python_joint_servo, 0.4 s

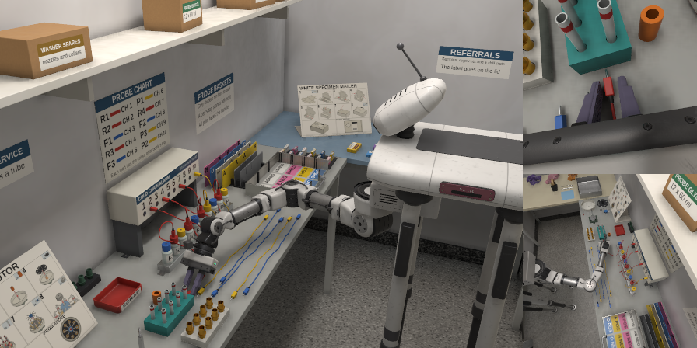R joints 31 83 -92 97 -78 47 -28, 754 316 866, 5 71 -70, 100 -7 0, 23. Torso joints 598. Base. Camera 18 1495 1934, 34 -84 -43, -93 -38 0
arm.servo_j([0.548, 1.445, -1.601, 1.695, -1.364, 0.826, -0.485])
arm.gripper.move(0.023)
torso.move(0.598)
base.move(0.000, 0.000, 0.000)

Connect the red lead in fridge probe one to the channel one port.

arm.servo_j([0.544, 1.448, -1.605, 1.693, -1.369, 0.828, -0.481])
arm.gripper.move(0.002)
